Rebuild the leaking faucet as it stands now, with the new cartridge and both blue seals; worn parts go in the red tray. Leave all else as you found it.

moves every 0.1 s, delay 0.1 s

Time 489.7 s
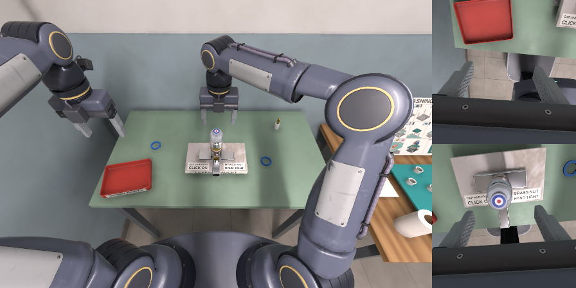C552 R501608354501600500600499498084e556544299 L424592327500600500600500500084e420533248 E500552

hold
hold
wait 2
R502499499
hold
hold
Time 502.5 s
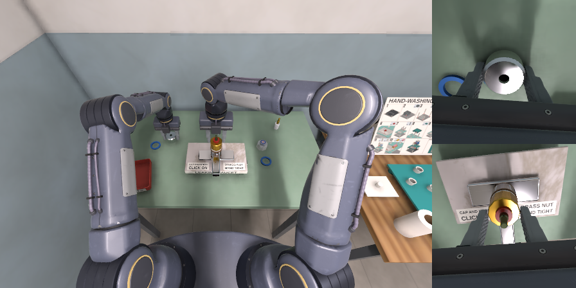C552 R500632354500600500600500498045e555549304 L444670389500600500600500500053e438571322 E500552

hold
hold
hold
R501495499 L500490498
R501488499500500500495 L500474499
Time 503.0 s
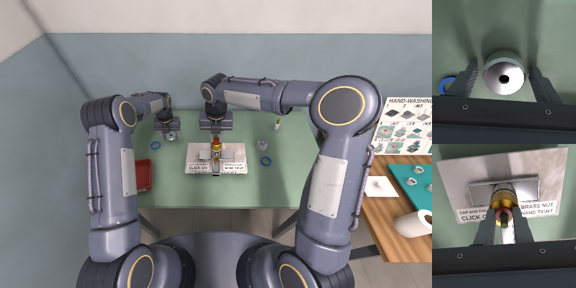C552 R500632354500600500600500498023e555549304 L444670389500600500600500500072e438571322 E500552

R500480498 L502469498501509500500
R500475499e503498497 L504478497501524500500
R503476500 L506486495500535501500
R510480501 L509484494499539501500
R521489502 L513480491499540500500
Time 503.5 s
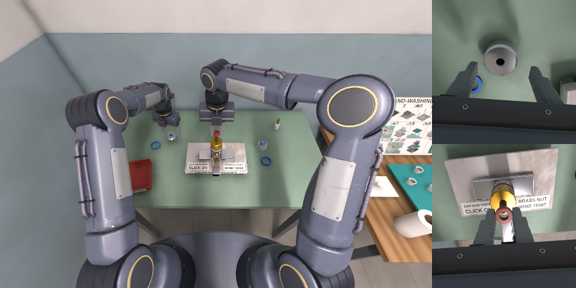C552 R501621355500600500600500498023e556547302 L446659388500600500593500463072e436565318 E500552

R535500504 L516476489500540500500
R545511505 L519475488500539500500
R548519506500499500500 L523473486500540500500
R549524507 L525471484500540500500
R548526506 L526471483500540500500
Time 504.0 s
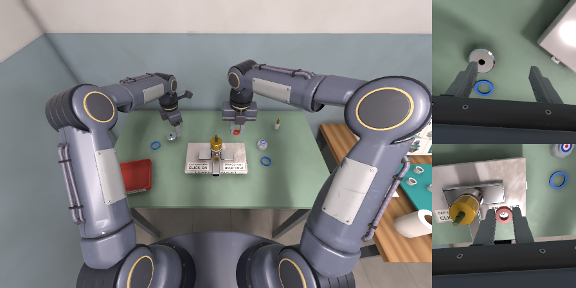C552 R524627358500600500600500499023e568546297 L457644381500600500535500406072e434557311 E500552

R546527506 L527471482500539500500
R546529506 L528471482500539500500
R545530506 L528472482500540500500
R543530506e519512506 L529474482499539500500
R543532505e520515507 L530474481499540500500
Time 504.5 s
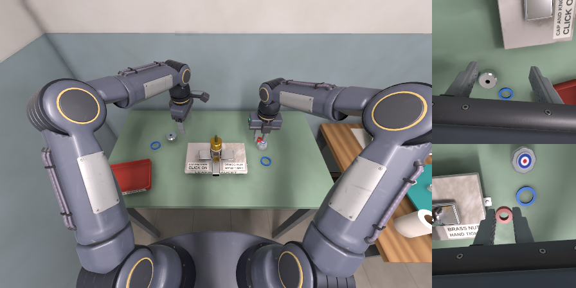C552 R546641362500600500600500499023e576548298 L471630372500600501469500405072e434551306 E500552

R542533505 L529477481500539500500
R541533505 L527480481500539500500
R540535506 L527483482500540500500
R535536505500499500500 L526488483500540500500
R527534503 L524492484500539500500
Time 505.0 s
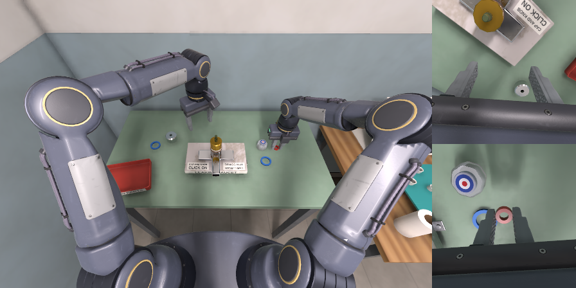C552 R568661365500600499600500499023e586557302 L486619363500600500412500452072e436548303 E500552

R517527502 L521497485499539500500
R506517500 L518502487500539500500
R500508499 L516508489500540500500
L513514490500540500500
L509522493500538499500
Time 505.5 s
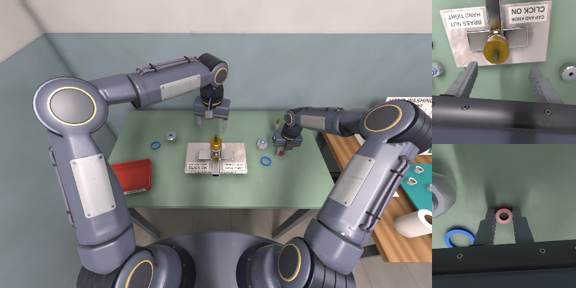C552 R575671366500600500600500500023e589564306 L498622356499600500405499532072e438551306 E500552

L506528496500537499500
L503530497500529500500
L501530498500515500500
L500525498
L499517499
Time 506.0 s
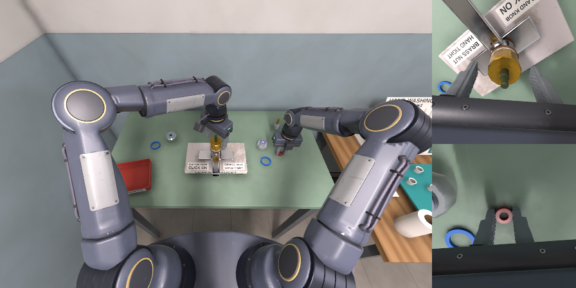C552 R574671366500600500600500500023e589564306 L500636355500600500426500568072e437556311 E500552

L499510499
L499504499
L499500499
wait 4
R499500499
hold
hold
R499500499500500500540 L499499499500500500460
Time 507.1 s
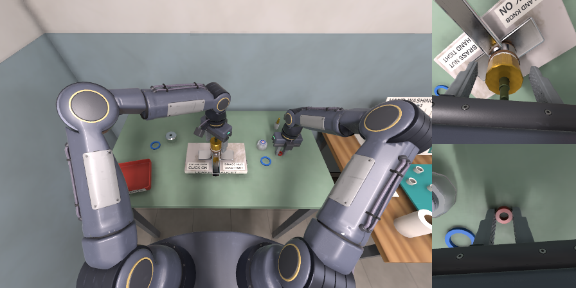C552 R574671366500600500600500500023e589564306 L499640355500600500426500567072e437558313 E500552

R499500499500500500540 L499499499500500500460
R499500499500500500540 L500499499500500500460
R499500499501500500540 L500499499500500500460
R499500499501500500540 L499500499500500500460
R500499500500500500540 L500500499500500500490
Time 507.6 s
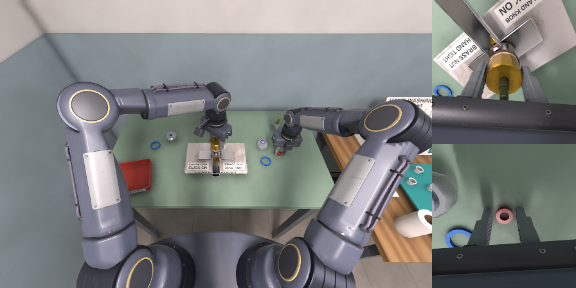C552 R574672366500600500600500500047e589564306 L499640355500600500426500567046e437558313 E500552

R500499500500500500529 L499500499500500500490
R499499499 L499500499500500500490
hold
hold
R499493499 L500500499500488500500
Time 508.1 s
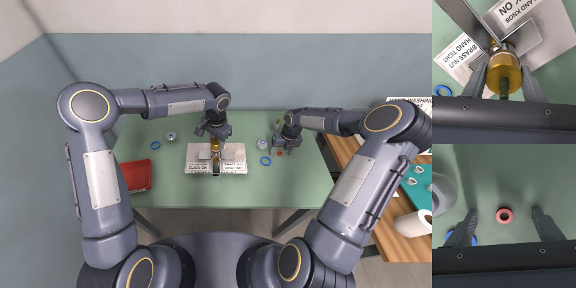C552 R574671366500600500600500500076e589564306 L499640355500600500426500567046e437558313 E500552

R499482499 L500500499500466500500
R498469499 L500500499500451500500
R495458499 L499499499500446500500
R490451498 L499499499500445500500
R485450497 L499499499500446500500
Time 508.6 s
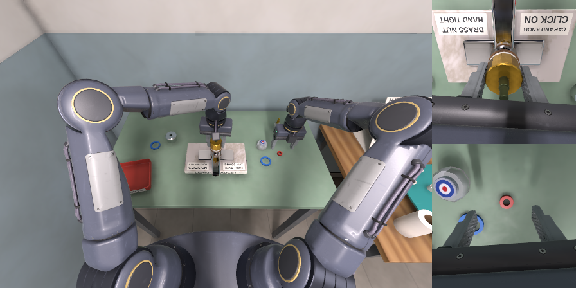C552 R573657366500600500600500500076e588558301 L499640355500600500400500500046e440554310 E500552

R482450497e493484486 L499498499501446500500
R481451497e493486488 L499498499501446500500
R484459497e493489491 L499497499500446500500
R487468498 L499497499500445500500
R492480498 L499497499500445500500
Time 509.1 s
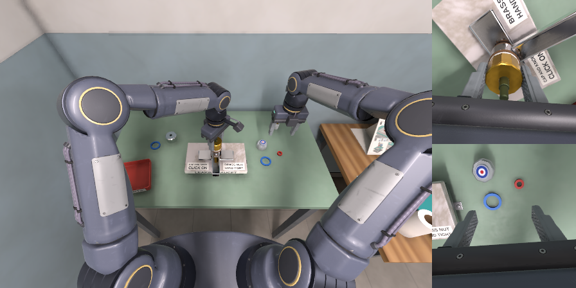C552 R564632365500600500600500500076e584549293 L499640355500600500447500415045e446550306 E500552

L499496499500445500500
R499498499 L499496499500447500500
L499496499500446500500
L499496499500445500500
L499496499500445500500
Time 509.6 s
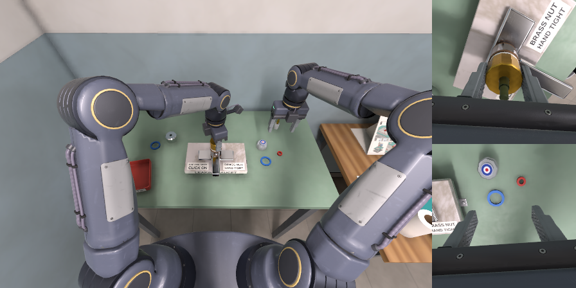C552 R563629364500600500600500500076e583547292 L499640355500600500544500410045e452546302 E500552

L499496499500446500500
L499496499500446500500
L499495499500447500500
L499495499500447500500
L499495499500445500500
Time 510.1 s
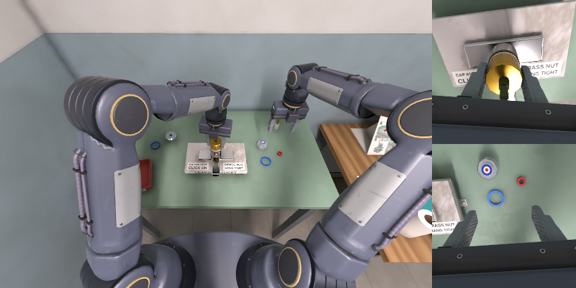C552 R563629364500600500600500500076e583547292 L499640354500600500599500490045e459544297 E500552

L499495499500446500500
L499495499500445500500
L499495499500447500500
L499495499500447500500
L499495499500447500500
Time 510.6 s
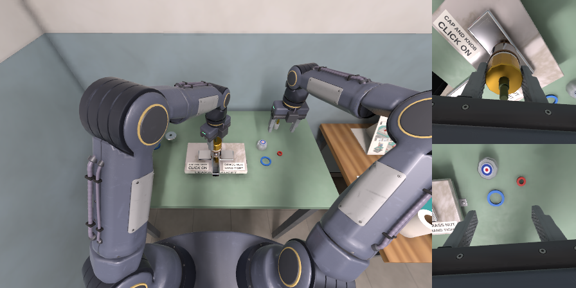C552 R563629364500600500600500500076e583547292 L499639354500600500561500579045e468543293 E500552

L499495499500446501500
L499495499500447501500
L500495499501446500500
L500495499501446500500
L500495499501445500500
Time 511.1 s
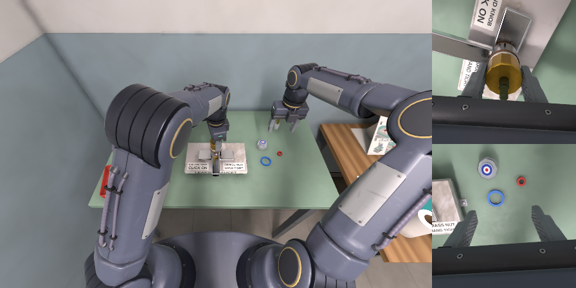C552 R563629364500600500600500500076e583547292 L499639354500600500465500594045e477543289 E500552

L500495499500446500500
L499495499500458500500
L499495499500480500500
hold
hold
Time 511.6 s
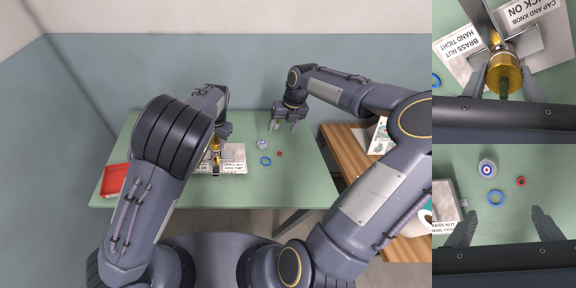C552 R563629364500600500600500500076e583547292 L499639354500600500413500550045e485545285 E500552

L499499499
hold
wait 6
L499499499500500500512
hold
hold
